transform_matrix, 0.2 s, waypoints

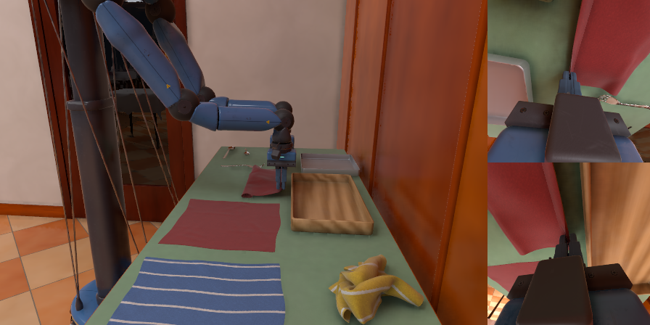R 560 -38 41, 0 0 -100, 100 1 0, 8. L 553 205 36, 0 0 -100, -100 -1 0, 2. Base. Camera 597 -1183 468, -14 95 -29, 99 14 -1
right matrix: -0.013 1.000 -0.002 0.560 1.000 0.013 0.002 -0.038 0.002 -0.002 -1.000 0.041; gripper: 0.008
left matrix: 0.014 -1.000 0.003 0.553 -1.000 -0.014 0.003 0.205 -0.003 -0.003 -1.000 0.036; gripper: 0.002
base: 0.000 0.000 0.000

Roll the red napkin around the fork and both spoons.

right matrix: -0.013 1.000 -0.002 0.559 1.000 0.013 0.001 -0.038 0.001 -0.002 -1.000 0.039; gripper: 0.013
left matrix: 0.014 -1.000 0.005 0.555 -1.000 -0.014 0.004 0.206 -0.004 -0.005 -1.000 0.033; gripper: 0.014
